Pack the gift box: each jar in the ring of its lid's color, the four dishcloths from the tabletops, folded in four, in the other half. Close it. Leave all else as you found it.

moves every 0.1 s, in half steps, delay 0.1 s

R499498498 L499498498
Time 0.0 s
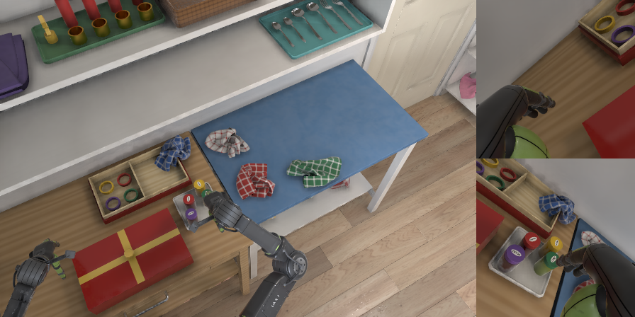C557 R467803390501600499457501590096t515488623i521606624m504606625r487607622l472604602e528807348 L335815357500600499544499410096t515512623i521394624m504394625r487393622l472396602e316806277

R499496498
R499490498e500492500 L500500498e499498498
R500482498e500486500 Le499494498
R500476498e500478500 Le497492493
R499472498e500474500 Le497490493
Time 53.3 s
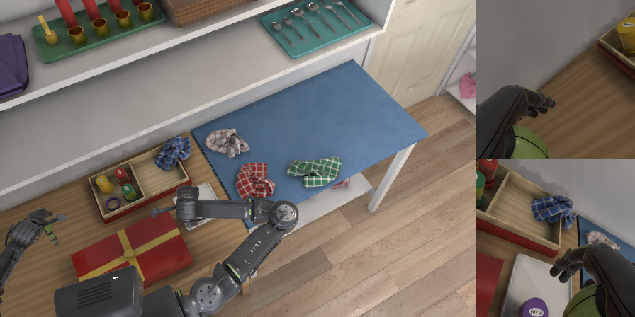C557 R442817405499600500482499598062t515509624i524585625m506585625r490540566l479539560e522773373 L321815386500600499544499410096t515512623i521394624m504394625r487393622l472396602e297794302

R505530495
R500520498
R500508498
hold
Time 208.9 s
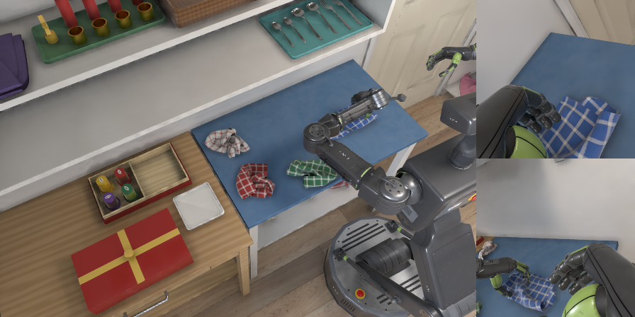C557 R687786535434552446437500578041t515519624i521574625m504575626r488575622l472577609e773776479 L621827519501600500511500401050t515486624i521421626m504421625r487420622l472418609e558782453

R506498493491498514500 L539510507500464500500
R508500492491498512500 L537510507500466502500
R508494494491498510500e498514501 L536504506500468502500e568534526
R503494495492498508500e498510500 L528504504500474500500e558530517
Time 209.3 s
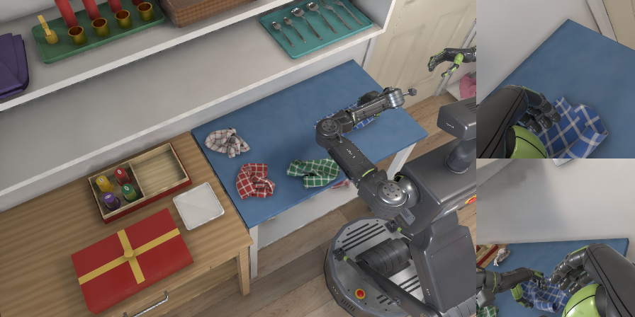C557 R688785534431541441435500576041t515519624i521574625m504575626r488575622l472577609e773782479 L630830522501600500537500407050t515486624i521421626m504421625r487420622l472418609e571786461

R501498494494498507500e465548492 L519506505500480500500e545446500
R501500494497498505500e461556493 L514504503502486500500e533436497
Re464550486 L508500502502490500500e528476492
Re471528483 Le521504488
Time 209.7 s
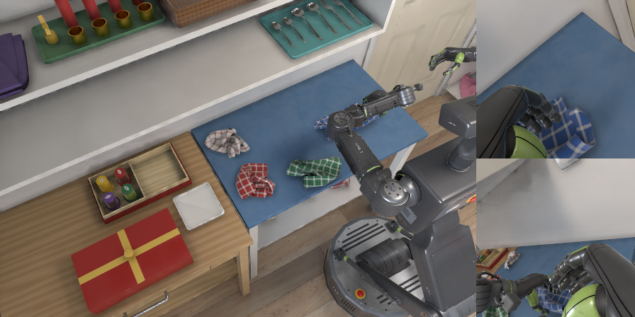C557 R688783533430535438433500574041t515519624i521574625m504575626r488575622l472577609e771787481 L635830523500600501552500414050t515486624i521421626m504421625r487420622l472418609e580782465

Re476502488 Le513500489
R499496496500500500500e480496489 L499498496e509502488
Re482494490 Le509498490
hold
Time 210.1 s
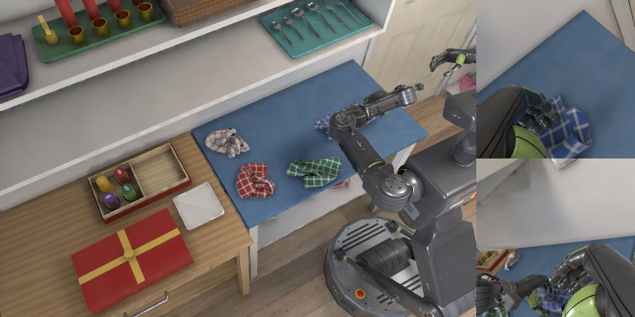C557 R689784533429534438434500575041t515519624i521574625m504575626r488575622l472577609e769791479 L636831523500600500553500415050t515486624i521421626m504421625r487420622l472418609e581782464

hold
hold
L499496498500500498500
L496502499497500497500
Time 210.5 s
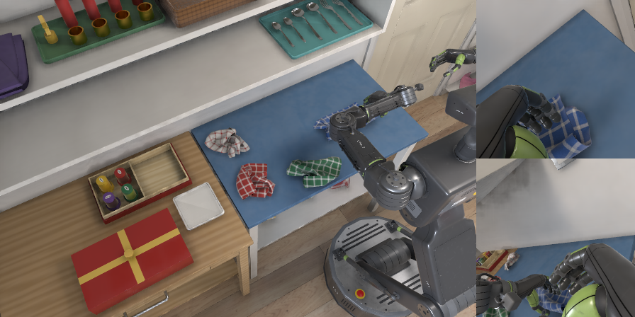C557 R689785533429534438434500575041t515519624i521574625m504575626r488575622l472577609e768791479 L636831523500600500553500415050t515486624i521421626m504421625r487420622l472418609e582783464

L493506503493500496500
L493506504493502496500
L493506503493502494500
L493508503493502494500
